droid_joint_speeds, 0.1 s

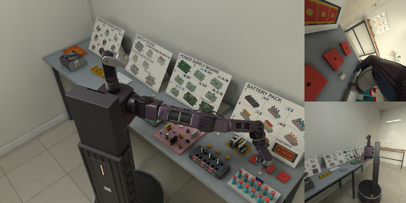R joints 74 88 -104 41 68 -74 68, 157 -753 53, -36 13 -92, -36 -93 1, 15, tips 12 20 105, 12 59 106, 6 37 62, -8 34 55, -18 33 50. Torso joints 589. Base. Camera -821 -716 1210, 67 38 -64, 45 -89 -6

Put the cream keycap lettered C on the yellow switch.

[-0.92, -0.12, 0.97, -0.19, -0.08, 0.06, -0.05, 0.81, 0.000, 0.000, 0.000, 0.000, 0.000, 0.000, 0.000, 0.000, 0.000, 0.000, 0.000, 0.000, 0.000, 0.000, 0.000, 0.002, 0.000, 0.000, 0.00]
